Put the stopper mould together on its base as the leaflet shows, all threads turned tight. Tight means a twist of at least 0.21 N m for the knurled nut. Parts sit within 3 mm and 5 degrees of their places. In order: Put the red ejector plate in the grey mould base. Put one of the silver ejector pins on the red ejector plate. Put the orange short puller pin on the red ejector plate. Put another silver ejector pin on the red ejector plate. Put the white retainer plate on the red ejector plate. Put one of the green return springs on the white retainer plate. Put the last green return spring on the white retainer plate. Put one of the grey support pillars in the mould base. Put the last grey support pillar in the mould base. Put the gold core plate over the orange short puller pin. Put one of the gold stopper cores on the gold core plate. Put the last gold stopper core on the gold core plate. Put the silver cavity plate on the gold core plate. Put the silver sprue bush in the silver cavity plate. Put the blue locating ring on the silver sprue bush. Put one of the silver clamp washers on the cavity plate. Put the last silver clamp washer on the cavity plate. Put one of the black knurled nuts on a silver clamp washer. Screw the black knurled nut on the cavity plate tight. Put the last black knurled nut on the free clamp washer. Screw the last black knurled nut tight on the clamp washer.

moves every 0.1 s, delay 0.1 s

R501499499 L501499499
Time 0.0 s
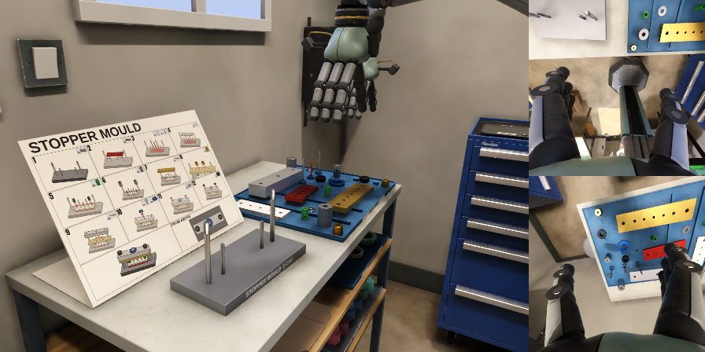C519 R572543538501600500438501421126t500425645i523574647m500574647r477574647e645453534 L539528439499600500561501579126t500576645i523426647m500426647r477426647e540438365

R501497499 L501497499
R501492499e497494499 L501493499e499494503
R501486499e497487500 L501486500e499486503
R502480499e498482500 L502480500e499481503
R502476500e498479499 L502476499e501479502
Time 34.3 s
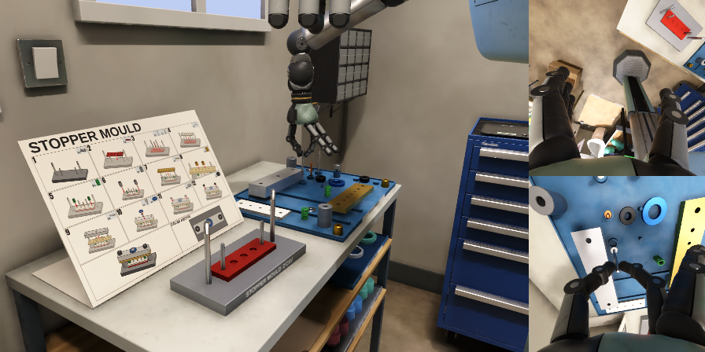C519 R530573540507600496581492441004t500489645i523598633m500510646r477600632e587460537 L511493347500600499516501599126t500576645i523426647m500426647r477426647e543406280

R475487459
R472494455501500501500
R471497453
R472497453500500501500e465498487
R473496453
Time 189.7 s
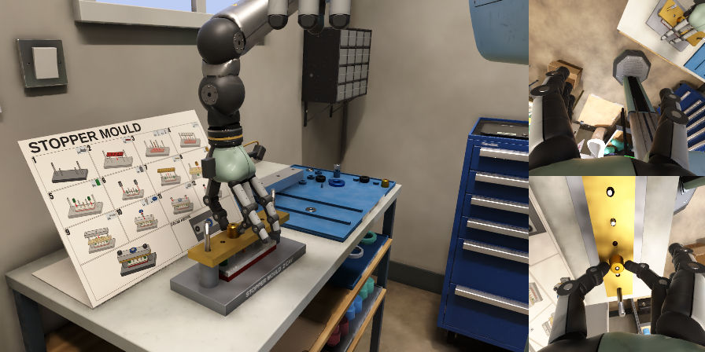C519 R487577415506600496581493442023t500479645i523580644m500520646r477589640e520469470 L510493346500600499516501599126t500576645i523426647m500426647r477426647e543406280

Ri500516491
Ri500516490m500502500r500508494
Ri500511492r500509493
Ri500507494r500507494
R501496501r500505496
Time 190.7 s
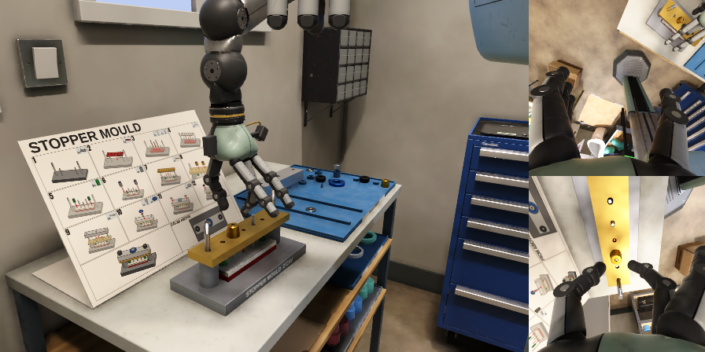C519 R489564418506600497579494439031t500475645i523602629m500524646r477603629e521462477 L510493346500600499516501599126t500576645i523426647m500426647r477426647e543406280

R524484541501511500500
R526496545501512500500
R526503546501512500500
R526504546501513500500
R527504546501513500500
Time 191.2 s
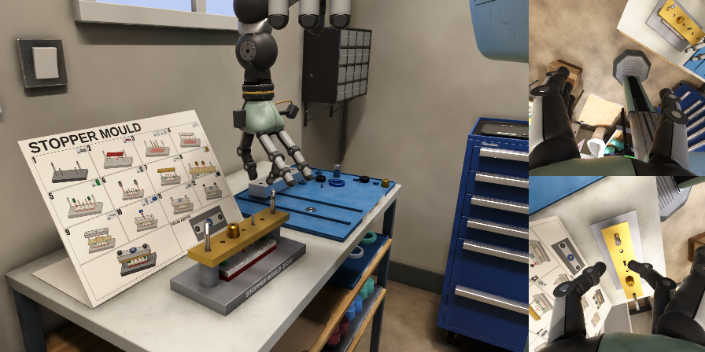C519 R503561442504600497563495423031t500475645i523602629m500524646r477603629e533459502 L510493346500600499516501599126t500576645i523426647m500426647r477426647e543406280

R528504546501512501500
R527504546502512501500e533499536 Le498501502
R527504546502513500500e533498532
R528504545501513500500e539501533
R529504545501512501500e543500532
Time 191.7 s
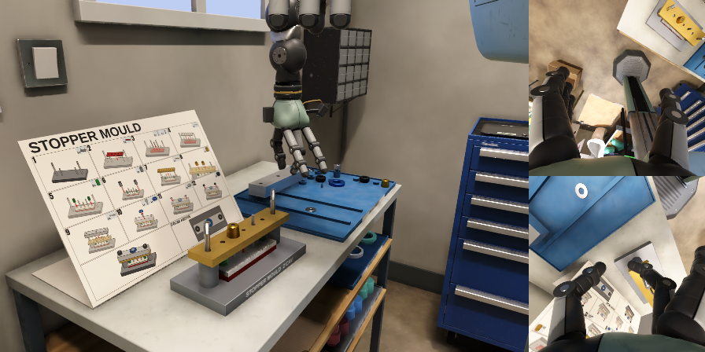C519 R518563467502600499543498410031t500475645i523602629m500524646r477603629e553460522 L510493346500600499516501599126t500576645i523426647m500426647r477426647e543406280

R530504544501512501500
R532504543500513501500
R533504541500513501500
R534504540500513500500
R535504539500513500500
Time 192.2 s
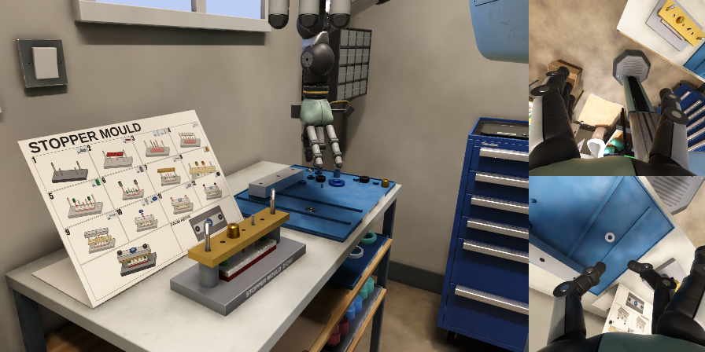C519 R535566490500600498520498402031t500475645i523602629m500524646r477603629e583461536 L511493347500600499516501599126t500576645i523426647m500426647r477426647e543406280

R537504539500513500500
R538503537500512500500
R539503535500512500500
R540504533500512501500
R542504533500513500500
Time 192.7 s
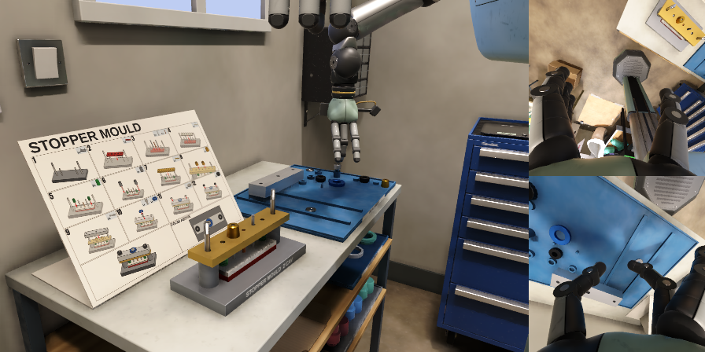C519 R556568510499600497496497400031t500475645i523602629m500524646r477603629e616461538 L511493347500600499516501599126t500576645i523426647m500426647r477426647e543406280

R542503532499513500500e555502488
R543503531499512500500
R543504531499512500500
R544504530499513500500
R542507530499513500500e534498483
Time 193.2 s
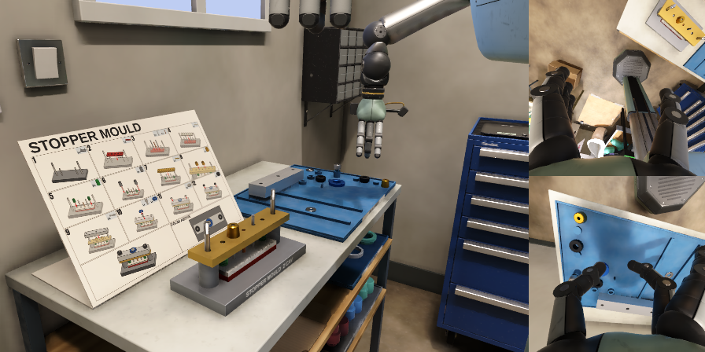C519 R580571527498600495471495404031t500475645i523602629m500524646r477603629e644460529 L511493347500600499516501599126t500576645i523426647m500426647r477426647e543406280

R539515528499511500500e525501486
R532524523500509500500e511503493
R522531514500506500500e499505500
R511530507500503500500e490508505
R505524503
